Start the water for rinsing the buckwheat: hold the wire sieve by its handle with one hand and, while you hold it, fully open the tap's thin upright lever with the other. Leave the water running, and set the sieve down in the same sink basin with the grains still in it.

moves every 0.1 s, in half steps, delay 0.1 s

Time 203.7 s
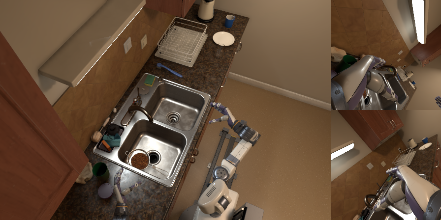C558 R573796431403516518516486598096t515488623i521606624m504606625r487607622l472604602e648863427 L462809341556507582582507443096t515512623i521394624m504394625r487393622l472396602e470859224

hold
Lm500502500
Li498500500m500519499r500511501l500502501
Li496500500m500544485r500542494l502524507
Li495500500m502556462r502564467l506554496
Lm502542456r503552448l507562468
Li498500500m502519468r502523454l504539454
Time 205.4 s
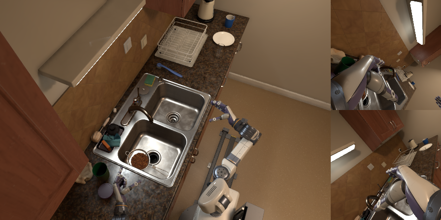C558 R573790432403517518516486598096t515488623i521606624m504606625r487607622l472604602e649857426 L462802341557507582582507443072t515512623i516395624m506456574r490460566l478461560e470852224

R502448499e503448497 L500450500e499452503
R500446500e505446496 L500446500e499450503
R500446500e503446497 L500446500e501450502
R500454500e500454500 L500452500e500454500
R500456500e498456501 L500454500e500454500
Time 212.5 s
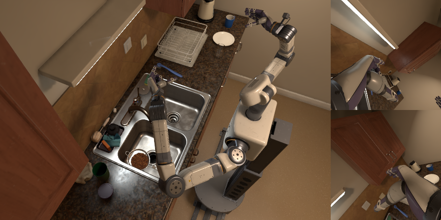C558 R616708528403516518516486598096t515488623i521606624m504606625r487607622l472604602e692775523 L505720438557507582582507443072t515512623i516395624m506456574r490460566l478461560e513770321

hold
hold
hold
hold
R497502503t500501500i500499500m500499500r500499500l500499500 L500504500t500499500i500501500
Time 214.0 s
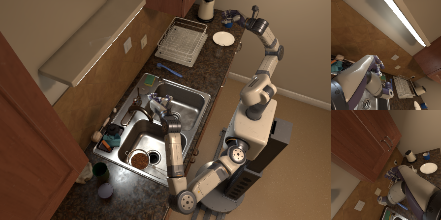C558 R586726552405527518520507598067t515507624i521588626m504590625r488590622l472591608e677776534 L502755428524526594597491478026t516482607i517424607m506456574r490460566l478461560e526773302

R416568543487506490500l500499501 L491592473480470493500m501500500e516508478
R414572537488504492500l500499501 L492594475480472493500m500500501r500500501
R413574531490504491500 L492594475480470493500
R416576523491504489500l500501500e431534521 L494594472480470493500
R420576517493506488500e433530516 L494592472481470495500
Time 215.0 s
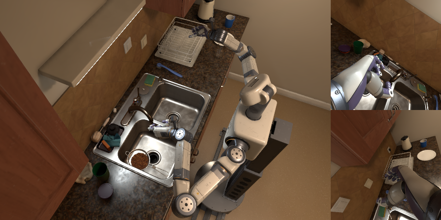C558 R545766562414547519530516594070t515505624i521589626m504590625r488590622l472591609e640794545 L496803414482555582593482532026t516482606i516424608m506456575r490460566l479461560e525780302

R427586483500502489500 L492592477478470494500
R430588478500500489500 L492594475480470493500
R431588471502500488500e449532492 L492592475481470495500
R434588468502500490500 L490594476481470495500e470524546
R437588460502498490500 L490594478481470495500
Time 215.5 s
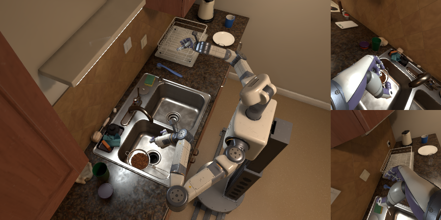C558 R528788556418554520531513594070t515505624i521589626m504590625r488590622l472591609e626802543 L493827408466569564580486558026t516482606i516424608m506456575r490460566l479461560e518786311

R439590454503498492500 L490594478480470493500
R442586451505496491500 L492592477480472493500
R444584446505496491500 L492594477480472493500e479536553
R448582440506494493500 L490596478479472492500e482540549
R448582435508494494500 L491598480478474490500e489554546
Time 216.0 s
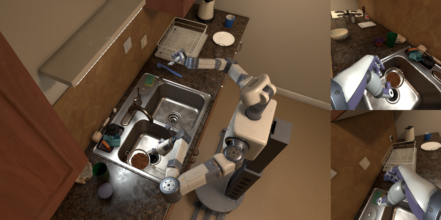C558 R513810543422559519529507595070t515505624i521589626m504590625r488590622l472591609e614813537 L491851401457580542563493578026t516482606i516424608m506456575r490460566l479461560e512795323

R446578436507494495500 L492598482478478485500e495554539
R438572437507494495500 L492596486479480483500e496546541
R428568439505492496500 L493596488478484479500e496540541
R420562445503492497500 L494594492478490475500e497534538
R411554451502492499500 L495590493479494472500e498530536
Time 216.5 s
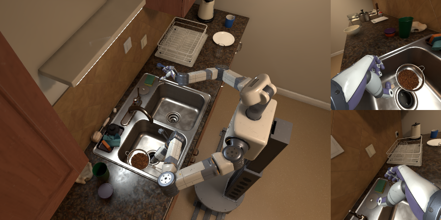C558 R499826529423561518524501597070t515505624i521589626m504590625r488590622l472591609e603820530 L489873397464591521550499587026t516482606i516424608m506456575r490460566l479461560e511805331

R405546456502492499500 L496582495480496469500e499526533
R403540461502492499500 L497578497483498470500e500526535
R407534466500492500500 L497572499485498471500
R423528472 L498558501488500477500
R444520481500496500500 L500540500490500482500
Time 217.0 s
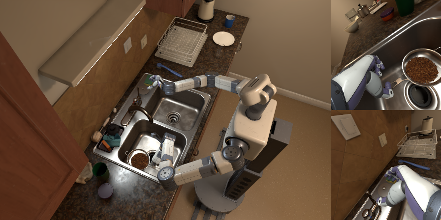C558 R474838517423562514517500598070t515505624i521589626m504590625r488590622l472591609e583823515 L489895395490599505547500588026t516482606i516424608m506456575r490460566l479461560e511813341

R470508491 L500520500
L500508500
hold
hold
hold
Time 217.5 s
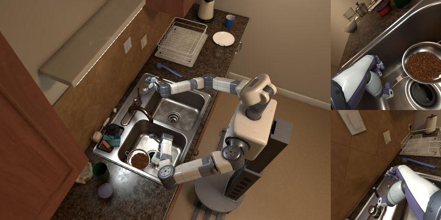C558 R471839516422562513516500599070t515505624i521589626m504590625r488590622l472591609e581823512 L489898395494600503548500588026t516482606i516424608m506456575r490460566l479461560e511814343

L499512498498494496500
L497528499496488491500
L498544501496480485500
L496554502495476483500
L496560502493474483500e510532548
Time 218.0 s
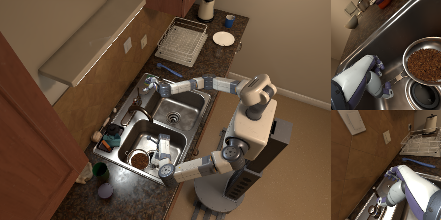C558 R471839516423562513516500599070t515505624i521589626m504590625r488590622l472591609e581823512 L489904395501600500539499592026t516482606i516424608m506456575r490460566l479461560e512817346

L496562500493476483500
L497562499494480485500
L499562498495486489500
L500556500498492494500
L500550500
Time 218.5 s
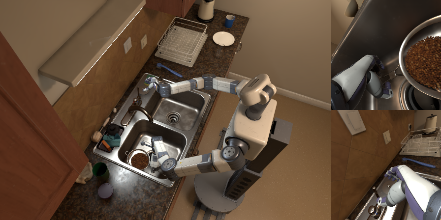C558 R471839516423562513516500599070t515505624i521589626m504590625r488590622l472591609e581823512 L489921395514599496522501598026t516482606i516424608m506456575r490460566l479461560e516828359

L498544501
L500538500
L500524500
hold
Lm500500501
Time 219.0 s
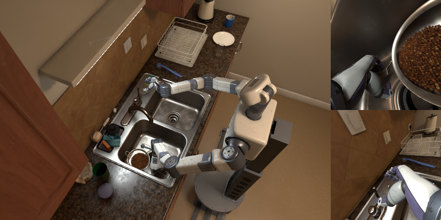C558 R471839516422562513516500599070t515505624i521589626m504590625r488590622l472591609e581823512 L489928395514599496521501598026t516482606i516424608m506456574r490460566l479461560e519832363

Lt501495500i501505500
hold
Li500505500
Li500505500
Li500505500
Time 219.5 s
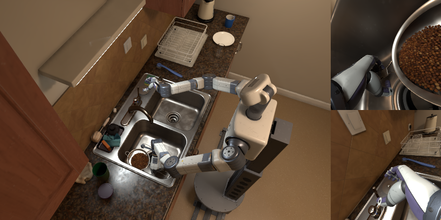C558 R471839516422562513516500599070t515505624i521589626m504590625r488590622l472591609e581823512 L489928395514599496521501598018t517477606i517430608m506456573r490460566l479461560e519832363

Lt500498500i501505500
Lt500497500i501505500
Lt500496500i500505500
Lt500496500i500505500
Lt500496500i500505500
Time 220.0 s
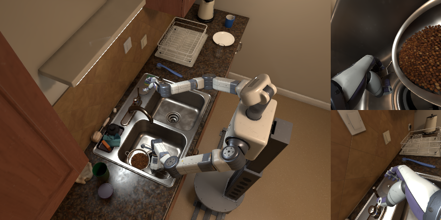C558 R471839516422562513516500599070t515505624i521589626m504590625r488590622l472591609e581823512 L489928395514599496521501598011t517473607i518438608m506456573r490460566l479461560e519832363

Li501505500
Lt501497500i501505500
Lt501496500i501505500
Lt500496500i500505500
Lt500496500i500505500
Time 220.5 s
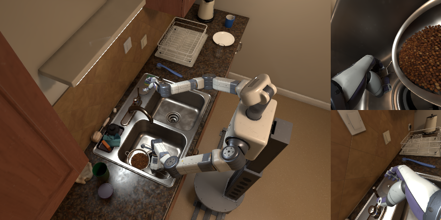C558 R471839516422562513516500599070t515505624i521589626m504590625r488590622l472591609e581823512 L489928395514599496521501598001t518467607i519445608m506456573r490460566l479461560e519832363

Lt500496500i500504500
Lt500496500
Lt500496500
Lt500496500
Lt500495499
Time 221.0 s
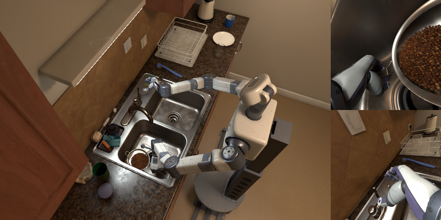C558 R471839516422562513516500599070t515505624i521589626m504590625r488590622l472591609e581823512 L489928395514599496521501598000t518462607i519448608m506456573r490460566l479461560e519832363

Lt500497499
Lt500498498i501503498m500500499r500500498l500500498
Lt500498498m500500498r500500497l500500497
Lm500500497r500500497
Lm500500497r500500497l500500498
R494506501t500512500i500489500m500488500r500488500l500488500 L501498502502500504500r500499498l500499498
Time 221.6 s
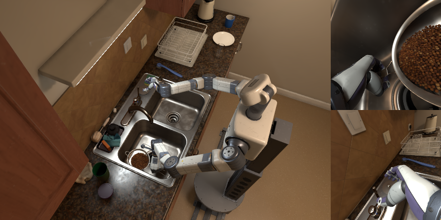C558 R471839516422562513516500599070t515505624i521589626m504590625r488590622l472591609e581823512 L489928395514599496521501598000t517461606i520449608m506456571r490460563l479461557e519832363

R484514503 L501490502503500512500m500500498r500499498
R473520503t500511500i500489500m500488500r500488500l500489500 L500478500502500521500e487482475
R467524503t500502500i500499500m500499500l500497500 L501470497503500527500l500500499
R465526504t501512498i500493499m500496499r500495500l500497500 L504462498503500533500
R467526505t500503500i500495500m500496500 L503454501504500535500
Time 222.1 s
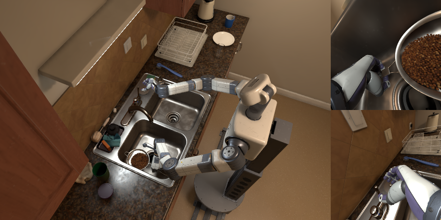C558 R466843517423562513516500599046t515516625i521578626m504577625r488577622l473578609e578823509 L489925395501600498521502598000t517460606i520449608m506456568r490459561l479460555e517829359

R471524504t500503500m500495500r500497500l500497500 L502446504506502534500t501494497i501506497e493488464
R476520504t500501500i500499500m500499500 L501440506506502530500t502486491i502513491e509510455
R478518505t500512498i500494499m500498499r500498500l500498500 L502432510507500525500t504478484i505521482m500500499r500499498l500499499e517522453
R480516504t500501500i500498500m500498500 L505426511506500519500t503482487i503518484m500500497l501499498e514514461
R482516503t500503500i500496500r500498500l500499500 L506426513506500513500t503486491i503513489r500499498e504500474
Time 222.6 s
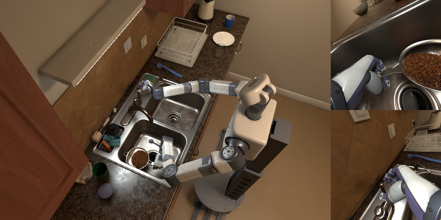C558 R458849518423562513516500599030t515527623i521570625m504573625r488572622l473574609e572822502 L489909396474597503521503598000t517459606i519450609m506456567r490459560l478459554e518830347

R482514503t500495501i500501500m500498500l500499500 L506438513t502490494i502508493m500500499e498494486
R486512502 L504458509502500506500t502489493i502509492m500500501r499500500
Ri500501500m500499500 L500482504502500504500t503487492i503511491l500501501
Lt503485490i503513489
Li503514489
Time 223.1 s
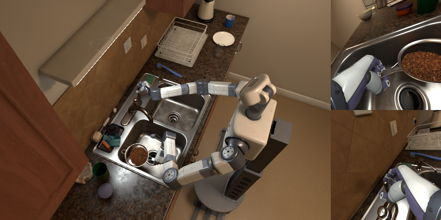C558 R455852518423562513516500599032t515523624i521570625m504571625r488571622l473573609e570821499 L489899399470595504521502598000t517459606i519449609m506456566r490459558l479459553e518829345

L503498501t503486491i503513490
L503498501502500504500l500499500
Lt503487492i503512491
hold
Ll501500500
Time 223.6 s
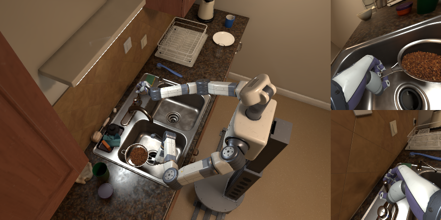C558 R455852518423562513516500599032t515523624i521570625m504571625r488571622l473573609e570821499 L489899399470595505521502598000t517458606i519449609m506456566r489459558l478459553e518829345

Lt503488492i503511491
Rt500503500i500497500m500497500r500496500l500496500
Rt500504500i500496500m500495500r500495500l500495500 Lm500500501r500500501
Rt500504500i500496500r500495500l500495500 Li503512491
Rt500504500i500496500m500495500r500495500l500495500
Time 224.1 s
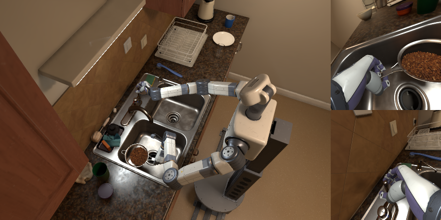C558 R455852518423562513516500599026t515526624i521567625m504567625r488567622l472569609e570821499 L489899399470595505521502598000t517458606i519449609m507456566r490459558l478459553e518829345

Rt500504500i500496500m500495500r500495500l500495500 L500498500502500504500i503511491
Ri500496500m500495500r500495500l500495500
Rt499504500i500496500m500495500r500495500l500495500
Rt499504500i500496500m500495500r500495500l500495500 Li503512491
Rt500504500i500496500m500495500r500495500l500495500
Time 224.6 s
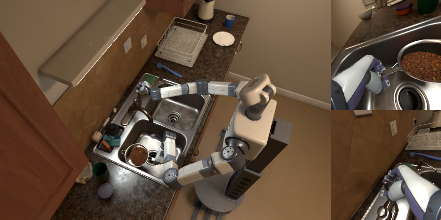C558 R455852518423562513516500599014t515531624i521562625m504560625r488560622l472562609e570821499 L489899399470595505521502598000t517458606i519449609m507456566r490459558l478459553e518829345

Rt500504500i500495500m500495500r500494500l500495500 Li503511491
Rt500504500i500495500m500495500r500494500l500495500
Rt500504500i500495500m500495500l500495500
Rt500499500i500495500m500496500 Li503512491
Rt500499500i500495500m500500499
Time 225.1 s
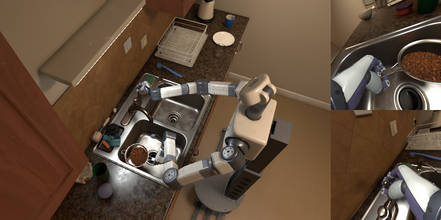C558 R455852518423562513516500599004t515535625i521555625m504554626r488552622l472555609e570821499 L489899399470595505521502598000t517458606i519449609m507456566r490459558l478459553e518829345

Rt501513496i500495498m500496498r500497500l500497500 Li503511491
Rt503529488i499488494m500492496
Rt505540478i498483489m501488493
R508498499502500504500t505537479i499484491m501487493r501493496 Li503512491
R516500497501500508500m501486492r502491496l500499500
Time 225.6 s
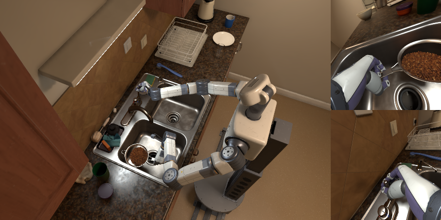C558 R455852518423562513516500599000t516540623i521549623m504553626r487551623l472551609e570821499 L489899399470595505521502598000t517458606i519449609m507456566r490459558l478459553e518829345

R525500493503500512500t505534481i498485492r502491495 Li503511491
R533502490504500514500r502492496
R538504488506500515500
R540508487506502515500m499485492 Li503512491
R540510487507502517500e535524520
